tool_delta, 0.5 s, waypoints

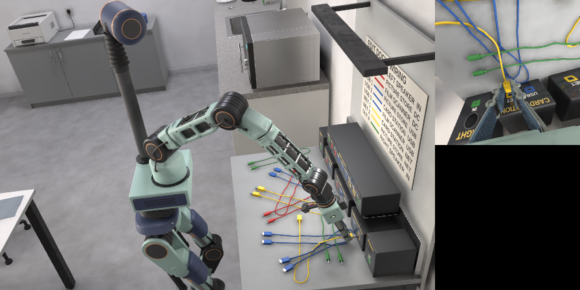R 307 1104 1001, 39 92 1, -1 -1 100, 17. Base. Camera 1160, -8 55 83, 99 13 0

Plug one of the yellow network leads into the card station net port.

R482500513500499500492
